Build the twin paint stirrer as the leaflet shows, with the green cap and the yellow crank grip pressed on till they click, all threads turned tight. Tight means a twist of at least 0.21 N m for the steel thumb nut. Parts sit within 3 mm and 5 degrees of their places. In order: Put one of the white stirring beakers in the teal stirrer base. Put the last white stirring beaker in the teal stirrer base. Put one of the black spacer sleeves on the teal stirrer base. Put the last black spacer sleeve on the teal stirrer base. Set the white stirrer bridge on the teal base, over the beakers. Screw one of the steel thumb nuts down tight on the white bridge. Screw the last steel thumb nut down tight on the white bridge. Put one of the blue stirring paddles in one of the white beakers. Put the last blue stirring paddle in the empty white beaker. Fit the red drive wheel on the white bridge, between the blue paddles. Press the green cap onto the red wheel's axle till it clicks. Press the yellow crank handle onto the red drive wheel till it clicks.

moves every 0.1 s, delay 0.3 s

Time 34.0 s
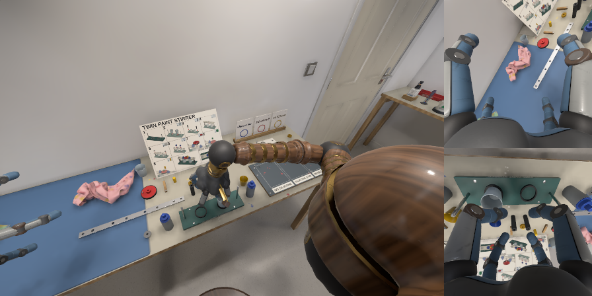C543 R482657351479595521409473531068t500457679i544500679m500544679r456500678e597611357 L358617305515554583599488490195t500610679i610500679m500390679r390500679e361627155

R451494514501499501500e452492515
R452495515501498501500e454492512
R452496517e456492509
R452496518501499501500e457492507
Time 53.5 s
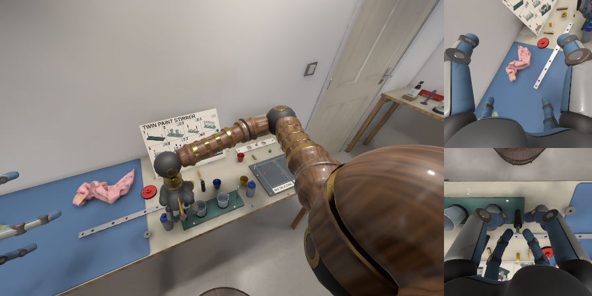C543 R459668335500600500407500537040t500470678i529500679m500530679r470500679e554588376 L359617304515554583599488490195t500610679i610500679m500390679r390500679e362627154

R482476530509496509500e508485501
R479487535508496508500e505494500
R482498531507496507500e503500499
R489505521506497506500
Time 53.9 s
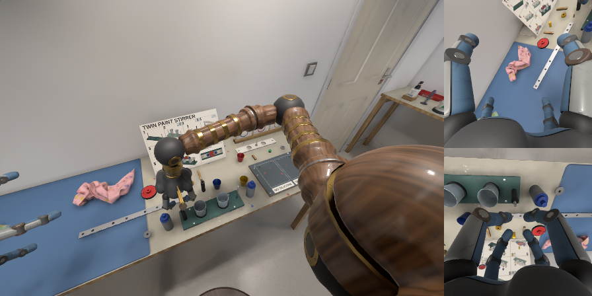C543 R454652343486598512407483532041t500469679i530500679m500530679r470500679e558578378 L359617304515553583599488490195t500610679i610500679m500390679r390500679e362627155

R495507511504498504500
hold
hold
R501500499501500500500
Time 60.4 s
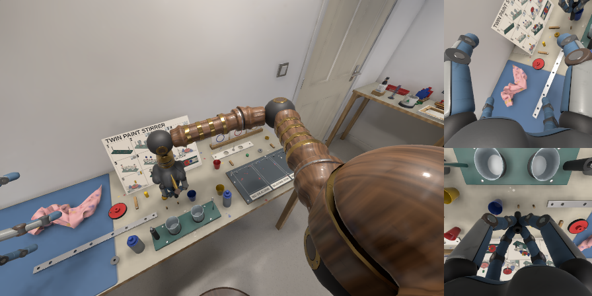C543 R448659355494600506404493527015t500482679i517500679m500516679r483500679e551581377 L359617304515553583599488490195t500610679i610500679m500390679r390500679e363627154

R544476491501500501500i485499492
R547483490e546488489
R549490490498501498500e545490487
R548496490496501496500e541494486
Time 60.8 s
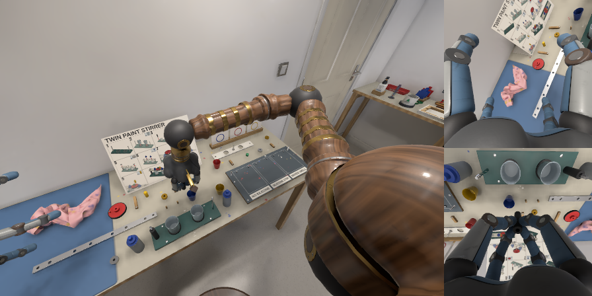C543 R463643352486598516405482526015t500482679i517500679m500516679r483500679e568570376 L359617304515553583599488490195t500610679i610500679m500390679r390500679e362627154

R539503492492500493500e528498489 Le499500501
R529507495489500490500
R516512498490500491500
R506514499493500494500
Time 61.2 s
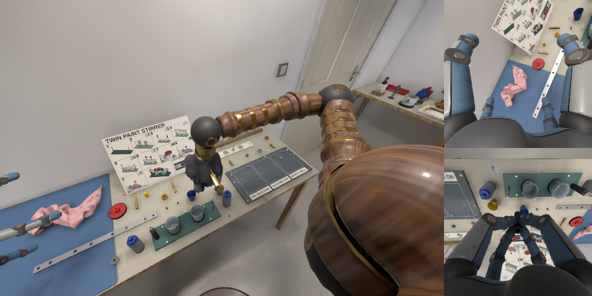C543 R483640348489599512405486527015t500482679i517499679m500516679r483500679e588567371 L358617304515553583599488490195t500610679i610500679m500390679r390500679e362628154

R502510499i484500491
hold
hold
hold
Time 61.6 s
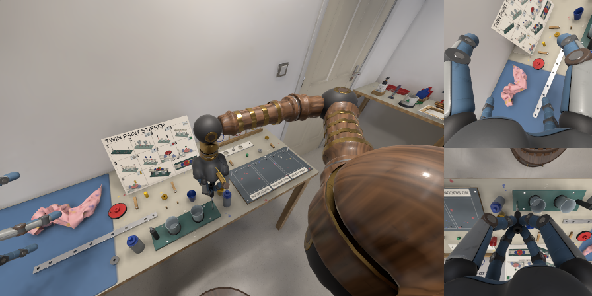C543 R489645346499600500404499528015t500482679i517499679m500516679r483500679e591568369 L358618304515554583599488490195t500610679i610500679m500390679r390500679e362627154

hold
hold
hold
hold
R501505498
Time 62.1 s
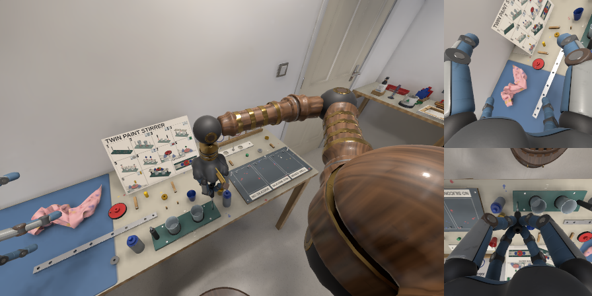C543 R489646346500600500404500528015t500482679i517500679m500516679r483500679e591569370 L358617304515554583599488490195t500610679i610500679m500390679r390500679e362627154

R502511498499500500500
R502513499
R501512499
R501520499
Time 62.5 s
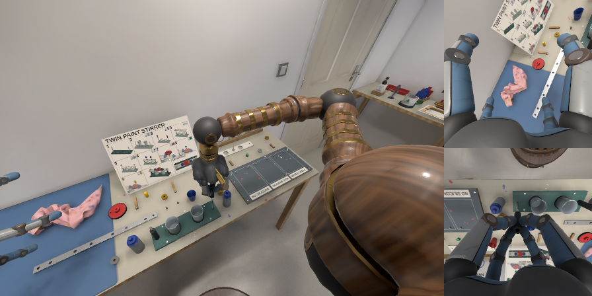C543 R489647346500600500404500528015t500482679i517500679m500516679r483500679e591569370 L358617304515554583599488490195t500610679i610500679m500390679r390500679e362627154

R501532500e497518500
R501540501e496519500
R502540502m500489494r509498496e497521499
R502538501i480493490m502495498r505500498
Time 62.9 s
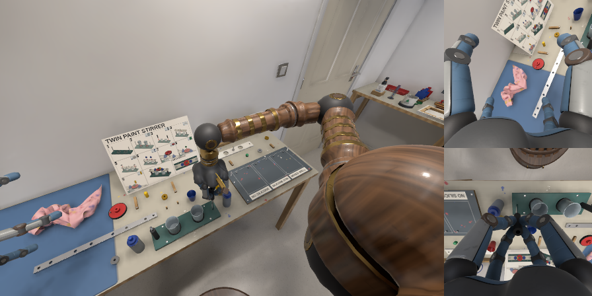C543 R489654346500600499404500528014t500481679i518501679m500515678r485502677e591574370 L358618305515553583599488490195t500610679i610500679m500390679r390500679e362627155

R502538498i481495490m501491495r509501495
R502527495
R502512496i486494492m504488492r513498492
R502504496
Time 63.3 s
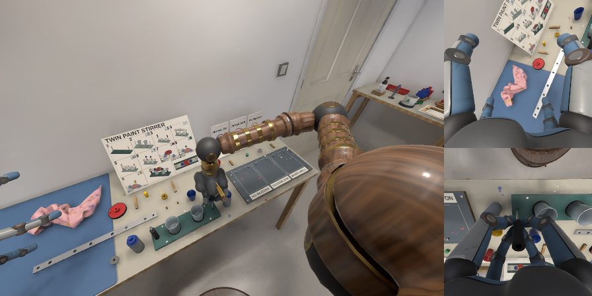C543 R489666347500600499404500528012t500481679i516505679m496512677r486501677e590581369 L358617305515554583599488490195t500610679i610500679m500390679r390500679e362627155

R502502496
hold
hold
Rt500507496i490496495m504490495r510499494
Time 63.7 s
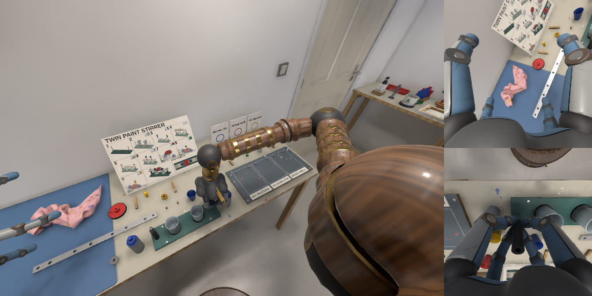C543 R489674347500600499404500528012t500482679i516506678m495513677r486502677e590586368 L359617304515554583599488490195t500610679i610500679m500390679r390500679e362627154

R502501496t500503498i497498498m502497498r504500498
Rt500499500i501500500m500501500r499500500
Rt500498500i501499500
Rt500498500i502499500m501501499r499499499
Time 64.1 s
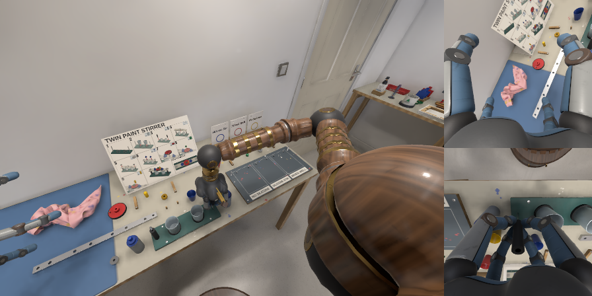C543 R489674346500600499404500529012t500482679i516507678m495513677r486502677e590586368 L358617304515554583599488490195t500610679i610500679m500390679r390500679e362627154

Rt500497500i503499500m501501499r499499499
Rt500495500i507498500m502506499r495499499
Rt500494500i509496501m505511501r490498500
Ri508495501m506512502r489497501
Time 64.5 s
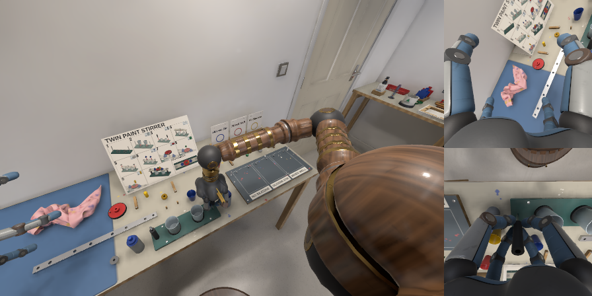C543 R489674346500600499404500528017t500479679i517507678m494516677r482502678e590586368 L358617304515554583599488490195t500610679i610500679m500390679r390500679e362627154

Rm504507502r494498502
Ri502497500m502502501
hold
hold
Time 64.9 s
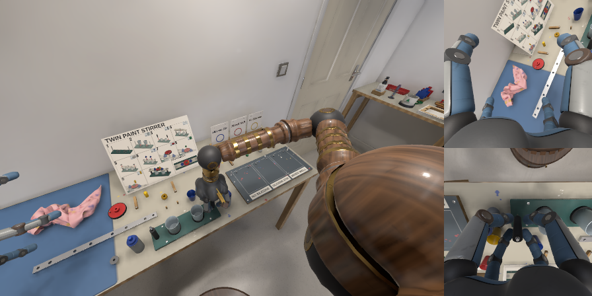C543 R489674346500600499404500528034t500473679i526502679m499527678r473500678e590586369 L358617304515554583599488490195t500610679i610500679m500390679r390500679e362627154

hold
hold
R501484500t500502500i498500500m500498500r503500500
R501468500t500502499i497500499m500497499r504500498
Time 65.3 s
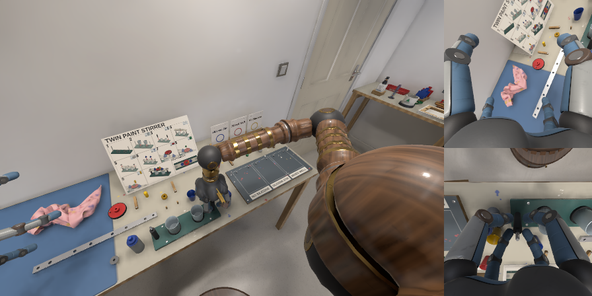C543 R489674346500600499404500528035t500473679i527500679m500528679r472500679e590586368 L358617304515554583599488490195t500610679i610500679m500390679r390500679e362627154

R501459501502500500500t500506498i492500497m500492497r509500496e500474503
R502459504505500501500t500501500i499500500m500499500r502500500e502470502
R506469513511500503500t500503499i496500498m500495498r505500498
R510482524516500505500t500497502i503500502m500503502r496500502
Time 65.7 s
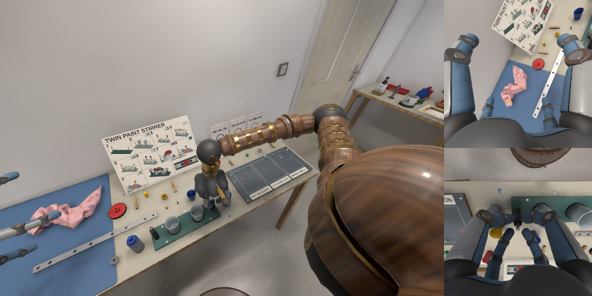C543 R489666346500600499404500528031t500475678i525500678m500525678r475500678e590582369 L358617304515554583599488490195t500610679i610500679m500390679r390500679e362627154

R513489536517500506500t500498501m500502501r497500501
R515492545516500505500
R516495549511500503500e528491486
R516497551506500502500e524491486
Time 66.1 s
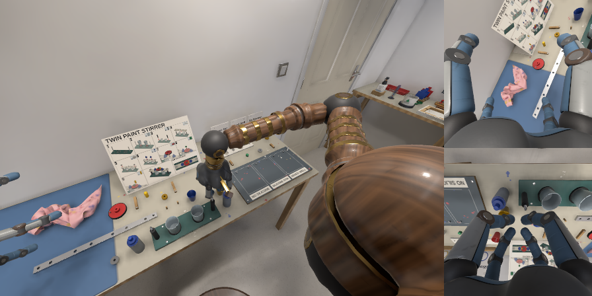C543 R492654355494598518404490527027t500476678i523500678m500523678r478500677e595572368 L358617304515553583599488490195t500610679i610500679m500390679r390500679e362627154

R516498552
R516499552
R516500552
R516501551e507498495
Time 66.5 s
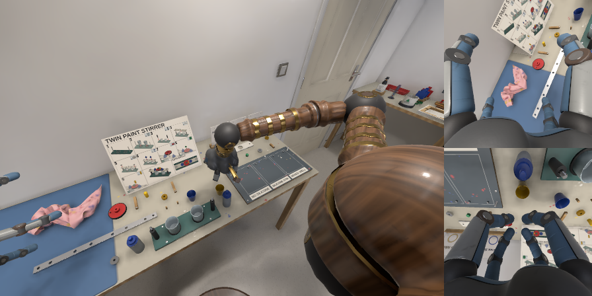C543 R497652374490595530405482525030t500475679i525500679m500525678r476500678e606568361 L358617305515554583599488490195t500610679i610500679m500390679r390500679e362627154

R515503551e503499498
R515504551e500502500
R515506551e499504501
R515508550
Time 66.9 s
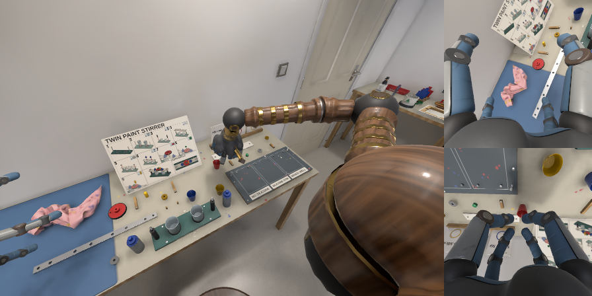C543 R505653400490595530405482525030t500475679i525500679m500525678r476500678e612567358 L358617304515554583599488490195t500610679i610500679m500390679r390500679e362627154

R515510550499500499500
R514512549496500498500
R513515547492500497500
R512518544489501496500
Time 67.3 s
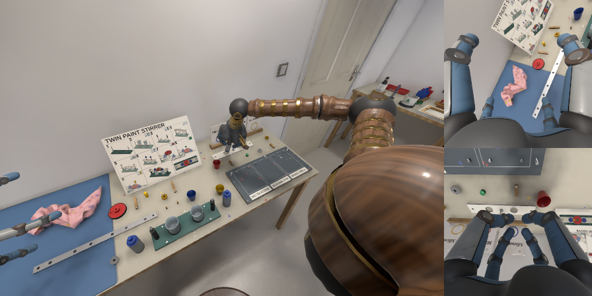C543 R510655420490595530405482525030t500475679i525500679m500525678r476500678e611568358 L358617304515554583599488490195t500610679i610500679m500390679r390500679e362627154

R509523537487501495500e457512522
R507526529487500494500e453514521
R504526518490500495500e458517517
R502524507494500497500e474515508
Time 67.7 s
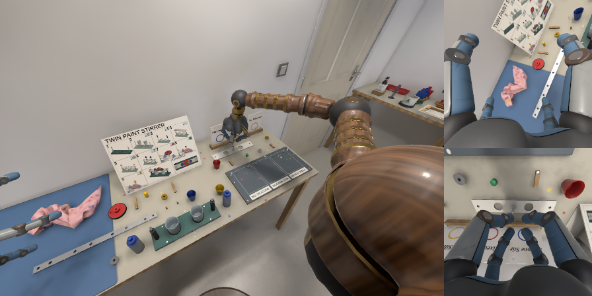C543 R517664443495599516404491528030t500475679i525500679m500525678r476500678e601573364 L358617304515554583599488490195t500610679i610500679m500390679r390500679e362627154

R501517500
hold
R500500499
hold
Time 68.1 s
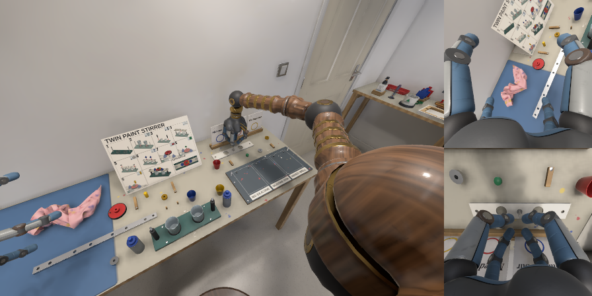C543 R519675449500600501404500528030t500475679i525500679m500525678r476500678e586580370 L359617304515554583599488490195t500610679i610500679m500390679r390500679e362627154

hold
hold
hold
hold
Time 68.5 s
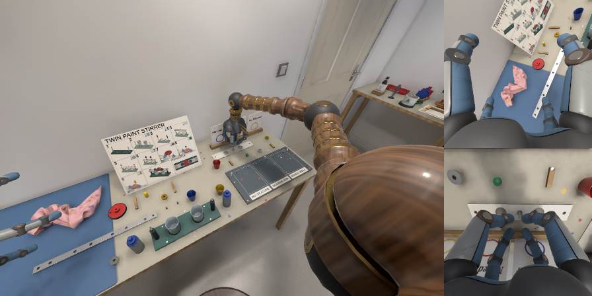C543 R519676450501600502404500528030t500475679i525500679m500525678r476500678e585581371 L358617304515554583599488490195t500610679i610500679m500390679r390500679e362627154

R501505496499500501500t500505500i495500500m500496500r504500500
R500512494
R500517496499501501500t500505500i495500500m500496500r504500500
R500518498t500505500i494500500m500495500r504500500
R500515499t500505500i495500500r504500500
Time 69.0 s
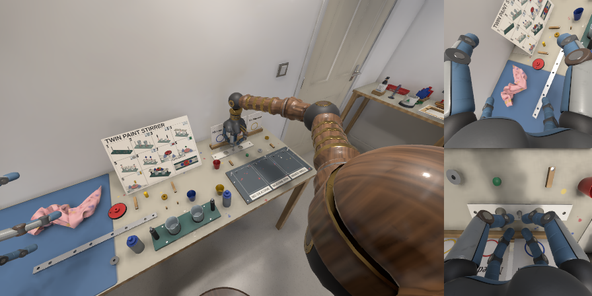C543 R519677449500600501404500528029t500476679i524500679m500524679r476500678e585582371 L358617304515554583599488490195t500610679i610500679m500390679r390500679e362627154

R501511499t500505500i494500500m500495500r504500500
R501505499t500505500i494500499m500495500r505500500
R500502499t500505500i494500499m500495500r505500500e496499501
R500500499t500505500i494500500m500495500r505500500
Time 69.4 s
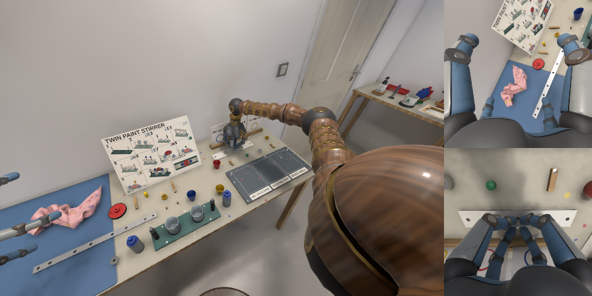C543 R519685448499600500404499529016t500483679i517500679m500519679r481500679e584587370 L358617304515554583599488490195t500610679i610500679m500390679r390500679e362627154

Rt500505500i495500500m500495500r505500500
Rt500500499i499500499r506500499
Rt500505497i493500496m500493496r506500497
Rt500513492i481500488m500482488r516500489
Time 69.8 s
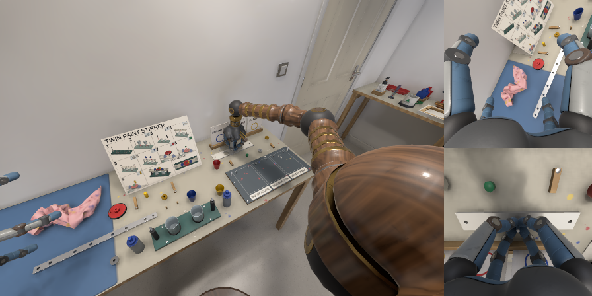C543 R519687448500600501404499529006t500488680i512500680m500514679r486500679e583587370 L358617304515554583599488490195t500610679i610500679m500390679r390500679e362627154

Rt500517490i476500485m500478485r521500486
hold
Rt500515491i478500486m500479487
hold
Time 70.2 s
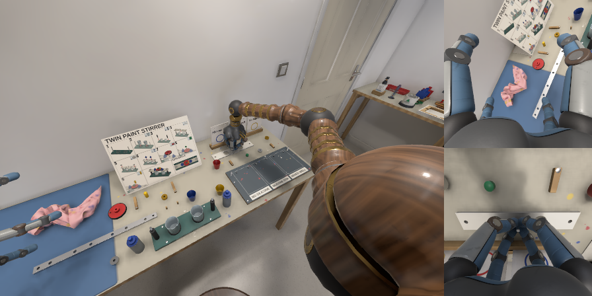C543 R519687448500600500404499529003t500490679i511500679m500512679r488500679e583587370 L358617304515554583599488490195t500610679i610500679m500390679r390500679e362627154

hold
hold
hold
R500498499
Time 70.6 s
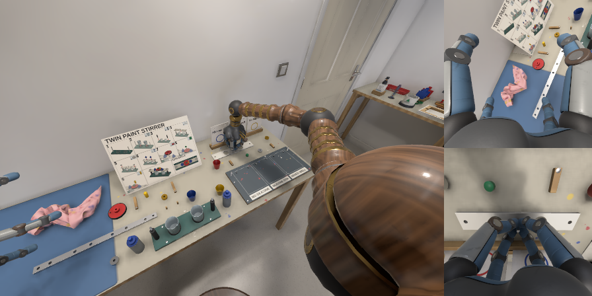C543 R519687448500600500404499529002t500490679i510500679m500512679r488500679e583587370 L358617304515554583599488490195t500610679i610500679m500390679r390500679e362627154

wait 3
R500484498
R499468495
R496457488i477499485m501478485r521500486e510476499
R491455479e510473499
R486457470t500517489i475499483m501475483r524501484e510475498
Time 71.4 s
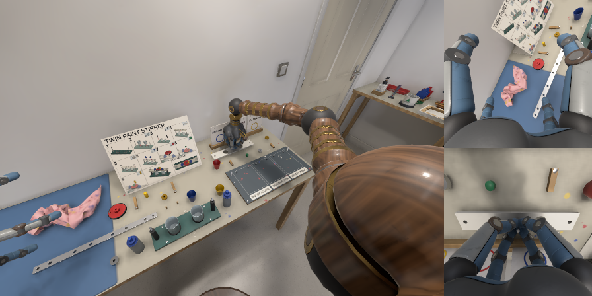C543 R518682448499600501404499529002t500490679i510500679m500512679r488500679e584586370 L358617304515554583599488490195t500610679i610500679m500390679r390500679e362627153

R483463463t500519488i472499481m501473481r526501482e510480497
R481470459t500520487i471499479m501472480r527500481e509482497
R480475456e507485497
R478478454e502486499
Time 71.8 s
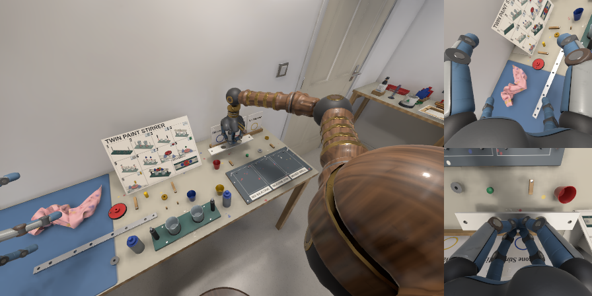C543 R514664438500600501404499529002t500490679i510500679m500511679r489500678e590575369 L359618304515554583599488490195t500610679i610500679m500390679r390500679e362628154

R477481453e500490500
R477485452e497491501
R477486452e495493502
R477488451e492493503
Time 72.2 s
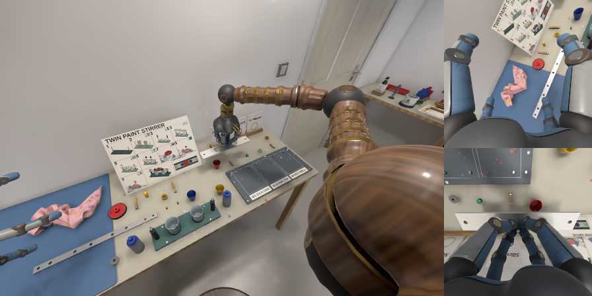C543 R504654419500600502404499529001t500491679i510500679m500511679r489500678e595566367 L358618304515554583599488490195t500610679i610500679m500390679r390500679e362627154

R477489451e490494504
R477492450e488497505
R476493450e485497506
R476495450e482497507
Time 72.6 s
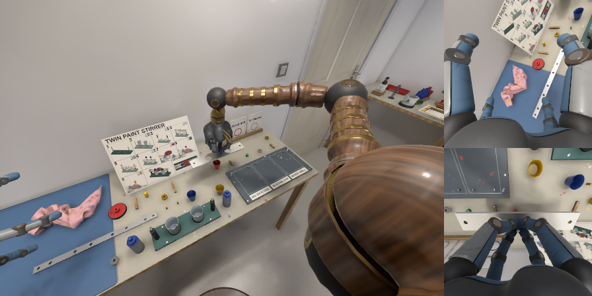C543 R494648398500600502404499529001t500491679i510500679m500511679r489500678e594562368 L358617304515554583599488490195t500610679i610500679m500390679r390500679e362627154

R477495451498500500500e479497508
R477496451
R477498451
R477500451
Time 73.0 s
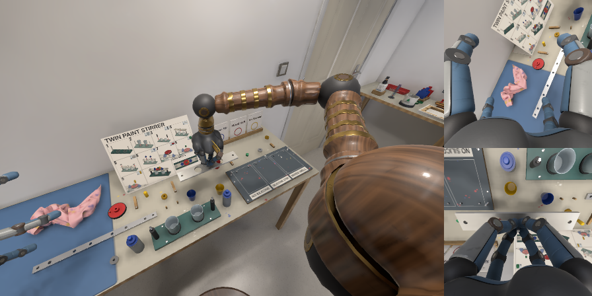C543 R484645377500600501404499529001t500491679i510500679m500511679r489500678e588559370 L358617304515554583599488490195t500610679i610500679m500390679r390500679e362627154

R477501451e464501509
R477503451e463502509
R478505452e459505507
R480509454e459509506
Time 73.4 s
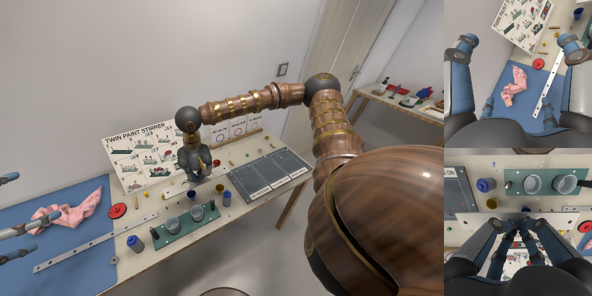C543 R475645358500600500404500529001t500491679i510500679m500511679r489500678e577560374 L358617304515554583599488490195t500610679i610500679m500390679r390500679e362627154

R482513459e463512505
R489516474
R496517489
R500510497
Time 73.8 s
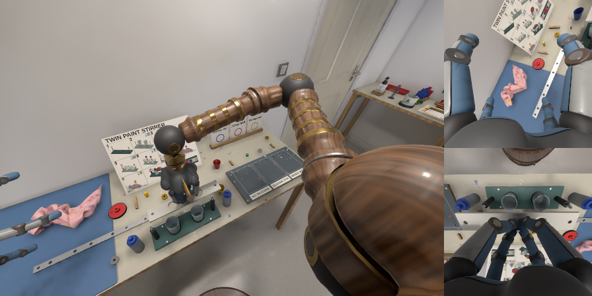C543 R463649335500600500404500529001t500491679i510500679m500511679r489500678e559561377 L359618304515554583599488490195t500610679i610500679m500390679r390500679e362628154

hold
hold
hold
hold
